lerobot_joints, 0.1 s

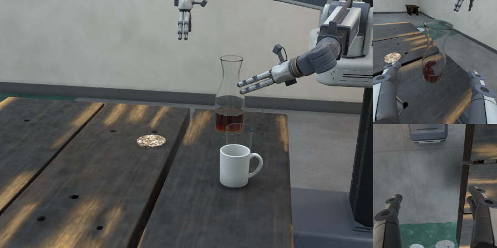R joints -21 103 238 0 -103 -69, 650 61 1050, 0 0 -100, 0 100 0, 126, tips 0 -75 146, 12 74 147, -12 74 147. L joints 75 86 60 59 -107 -12, 345 505 997, 70 -53 -47, -58 -81 4, 126, tips 0 75 145, 12 -74 147, -12 -74 147. Torso joints 639. Camera 313 2033 1466, 15 -91 -38, -99 -17 0
{"right_j1.pos": -21.0, "right_j2.pos": 102.8, "right_j3.pos": 238.3, "right_j4.pos": 0.0, "right_j5.pos": -102.9, "right_j6.pos": -69.0, "right_grip.pos": 100, "right_thumb_x.pos": 0.0, "right_thumb_y.pos": -74.9, "right_thumb_z.pos": 145.6, "right_index_x.pos": 11.5, "right_index_y.pos": 73.6, "right_index_z.pos": 146.7, "right_middle_x.pos": -11.5, "right_middle_y.pos": 73.6, "right_middle_z.pos": 146.7, "left_j1.pos": 75.2, "left_j2.pos": 85.8, "left_j3.pos": 60.3, "left_j4.pos": 58.8, "left_j5.pos": -107.2, "left_j6.pos": -11.9, "left_grip.pos": 100, "left_thumb_x.pos": 0.0, "left_thumb_y.pos": 75.1, "left_thumb_z.pos": 145.4, "left_index_x.pos": 11.5, "left_index_y.pos": -74.1, "left_index_z.pos": 146.5, "left_middle_x.pos": -11.5, "left_middle_y.pos": -74.1, "left_middle_z.pos": 146.5, "t1.pos": 638.9}

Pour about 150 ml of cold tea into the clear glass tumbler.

{"right_j1.pos": -21.0, "right_j2.pos": 102.8, "right_j3.pos": 238.3, "right_j4.pos": 0.0, "right_j5.pos": -102.9, "right_j6.pos": -69.0, "right_grip.pos": 100, "right_thumb_x.pos": 0.0, "right_thumb_y.pos": -74.9, "right_thumb_z.pos": 145.6, "right_index_x.pos": 11.5, "right_index_y.pos": 73.6, "right_index_z.pos": 146.8, "right_middle_x.pos": -11.5, "right_middle_y.pos": 73.6, "right_middle_z.pos": 146.8, "left_j1.pos": 75.4, "left_j2.pos": 82.3, "left_j3.pos": 59.1, "left_j4.pos": 63.2, "left_j5.pos": -106.8, "left_j6.pos": -15.4, "left_grip.pos": 100, "left_thumb_x.pos": 0.0, "left_thumb_y.pos": 75.2, "left_thumb_z.pos": 145.4, "left_index_x.pos": 11.5, "left_index_y.pos": -74.1, "left_index_z.pos": 146.5, "left_middle_x.pos": -11.5, "left_middle_y.pos": -74.1, "left_middle_z.pos": 146.5, "t1.pos": 638.9}
